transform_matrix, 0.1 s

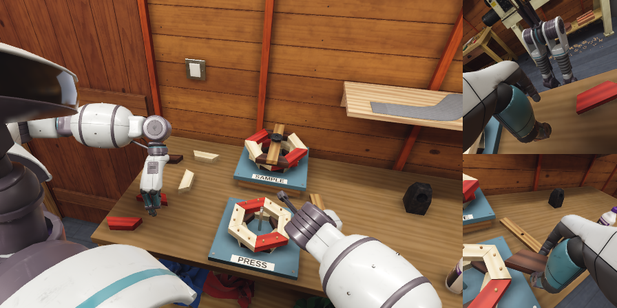R 585 -215 135, 15 30 -94, 90 -43 0, 19, tips 21 31 153, 23 84 154, 9 56 78. L 406 256 103, 1 0 -100, 75 66 1, 32, tips 21 -22 153, 21 -94 155, 9 -54 93. Base. Camera 3 -376 839, 63 49 -60, 62 -78 1
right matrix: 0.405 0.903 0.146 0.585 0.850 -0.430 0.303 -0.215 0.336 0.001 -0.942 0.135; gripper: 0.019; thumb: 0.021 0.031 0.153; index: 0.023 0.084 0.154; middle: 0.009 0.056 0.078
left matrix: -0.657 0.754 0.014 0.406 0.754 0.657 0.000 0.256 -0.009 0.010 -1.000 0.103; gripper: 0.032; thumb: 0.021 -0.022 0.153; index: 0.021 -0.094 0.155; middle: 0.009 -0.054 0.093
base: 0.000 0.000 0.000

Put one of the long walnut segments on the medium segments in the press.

right matrix: 0.257 0.962 0.090 0.570 0.905 -0.272 0.326 -0.191 0.338 -0.003 -0.941 0.134; gripper: 0.004; thumb: 0.024 0.054 0.147; index: 0.027 0.061 0.147; middle: 0.009 0.056 0.079
left matrix: -0.630 0.777 0.000 0.368 0.777 0.630 -0.001 0.293 -0.001 0.000 -1.000 0.095; thumb: 0.021 -0.021 0.153; middle: 0.009 -0.055 0.092
